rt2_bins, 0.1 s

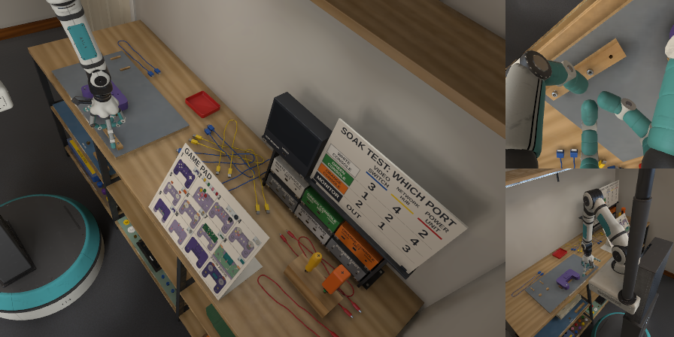R 435 -106 880, 0 0 -100, 100 -4 0, 17, tips 0 -17 133, 112 -36 130, 9 13 133, -10 13 133, -112 -36 129. Base. Camera 40 -1109 1983, 51 37 -78, 73 -66 17

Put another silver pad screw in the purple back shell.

0 128 128 123 128 128 128 228 128 128 128 128 128 128 128 128 128 128 128 128 128 128 128 128 128 128
